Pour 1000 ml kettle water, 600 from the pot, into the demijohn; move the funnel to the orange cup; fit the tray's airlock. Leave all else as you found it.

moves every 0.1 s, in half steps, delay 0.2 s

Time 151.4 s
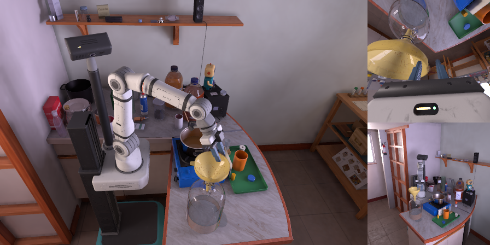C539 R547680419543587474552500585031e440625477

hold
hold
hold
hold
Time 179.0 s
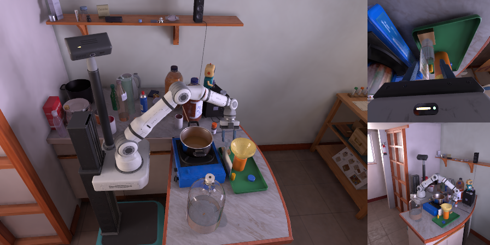C539 R581752515501586450600500503056e503662511

R498534496
R499522498
hold
hold
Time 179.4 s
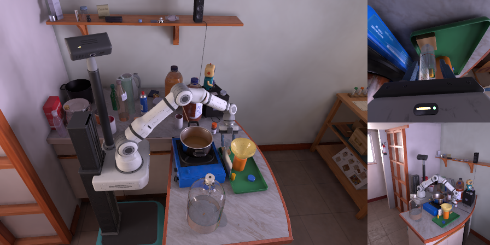C539 R581759514501586450600500503056e505664512

R498498501502500499460
R500500500500500500460
R500500500500500500460
hold
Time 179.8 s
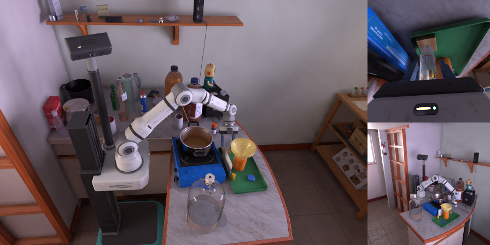C539 R580759514502587450600500503056e505664512

R500498500500500500460
R500498500500500500462
hold
hold
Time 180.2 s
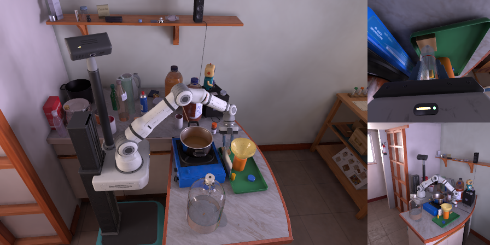C539 R581759514502587450600500503035e505664512

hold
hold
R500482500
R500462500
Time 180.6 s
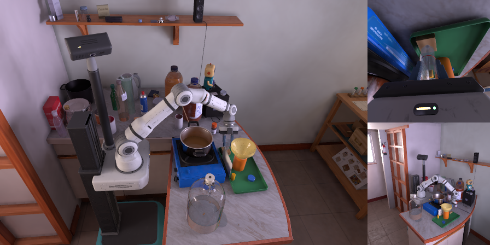C539 R581759514502587450600500503035e505664512

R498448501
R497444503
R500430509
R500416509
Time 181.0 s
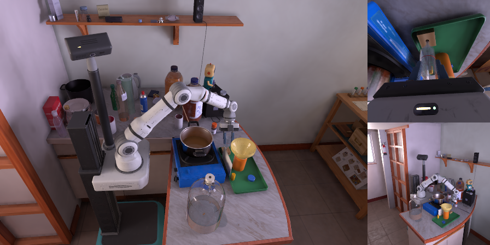C539 R580750514502587450600500503036e502661511

R494408496500496500500
R488406477500492500500
R482406453500486500500
R478408440500484500500
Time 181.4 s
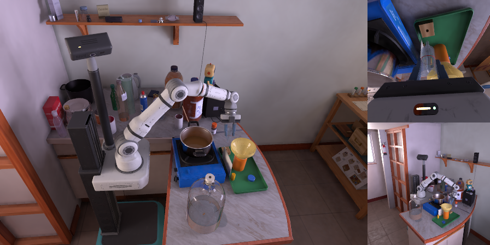C539 R579732513503587450600500506035e496654508

R477410432500482500500
R477412432498482501500
R477412432498482501500
R478412433498484501500
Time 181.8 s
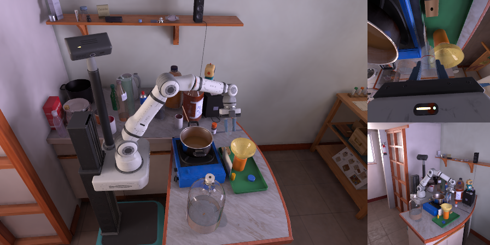C539 R575714500510587451598499519035e484642499

R477412432500484500500
R477412432501482502500
R477412432501482502500
R476416430500482500500
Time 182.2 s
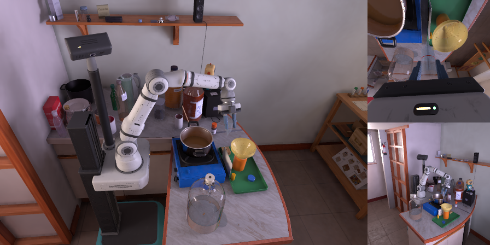C539 R570696486516587453595500531035e472634492

R473422422498480501500
R471430417498478501500
R469440409500476500500
R468452405500476500500
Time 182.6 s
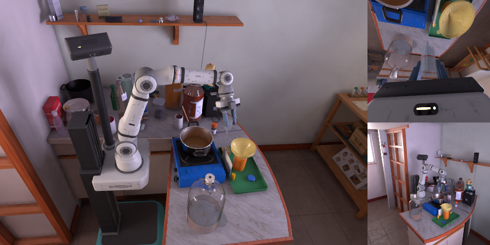C539 R565680471522587455590500544035e460629485

R465464400500474500500
R465476400500474500500
R464486396500472500500
R464494396500472500500
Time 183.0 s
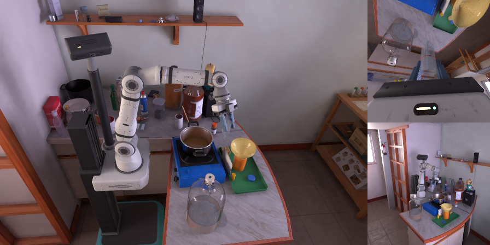C539 R558672451530587461580500560035e448627480

R461498395498472501500
R462500397498474501500
R463502405500476500500
R463506416500480500500
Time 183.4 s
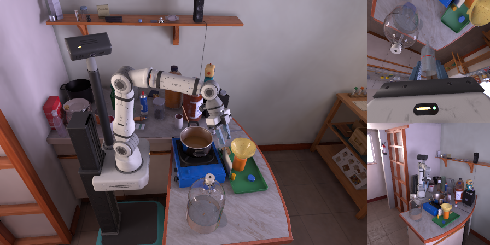C539 R551672430537587467567500575035e441626478

R463510431
R469512448498496501500
R479510472
hold
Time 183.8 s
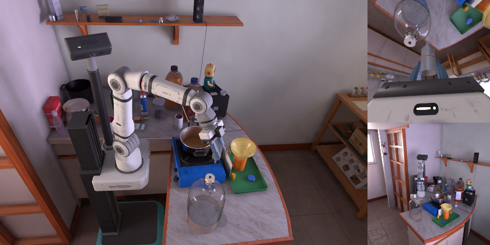C539 R543674415540587471559500581035e439625477

hold
hold
hold
hold
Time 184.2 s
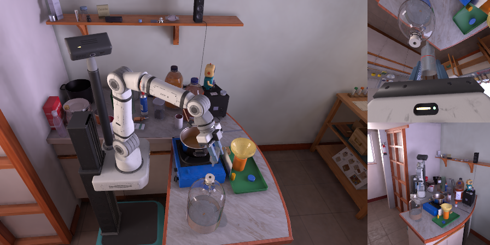C539 R542674414540587470559500581035e439625477

hold
R493502479
R486502458
R482504444
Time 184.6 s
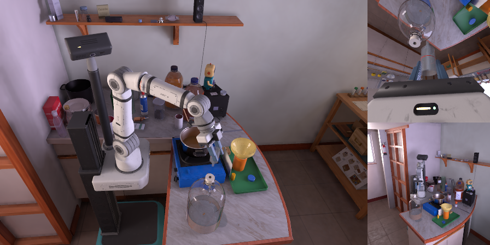C539 R542674412540587470559500581035e439625477

R482506449
R488512468
R496516486
R499516498
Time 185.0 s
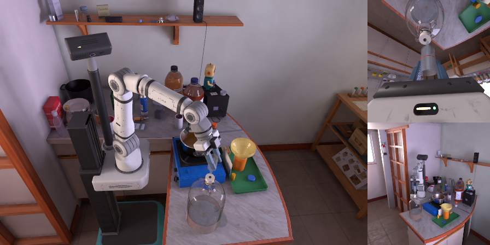C539 R539676403540587471559500581035e441626474

R500514500
R500512500
R500514500
R500518500
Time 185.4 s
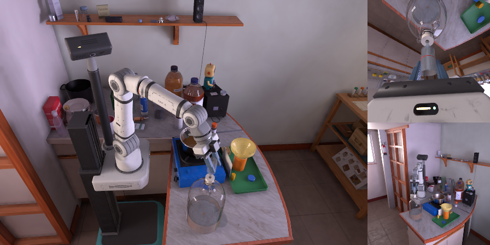C539 R539679402540587470559500581035e441626474

R500522500
R498524501
R498522501
R501514502
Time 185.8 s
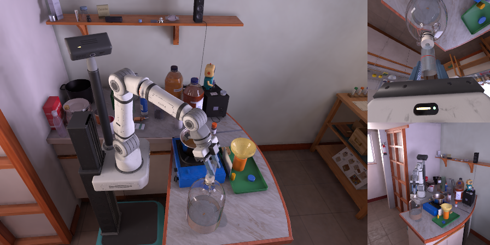C539 R539683402540587470559500581035e441626474

hold
R500510500
hold
R500512500
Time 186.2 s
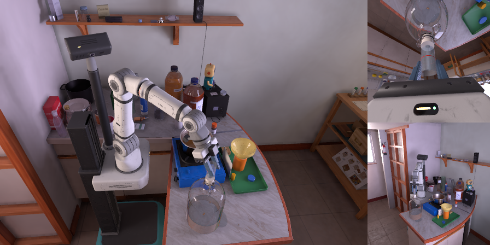C539 R539683402540586470559500580035e441626474

R502516499
R504524498
R506530498
R507534495
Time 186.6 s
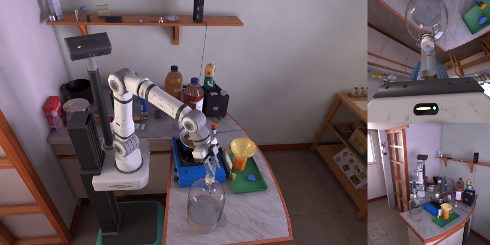C539 R539684402541586470559500580035e441626474

hold
hold
hold
R506526498
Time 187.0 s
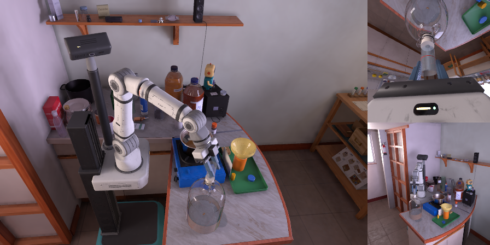C539 R539684402541586470559500580035e441626474

R504516498
R502506499
R500500500
R500498500
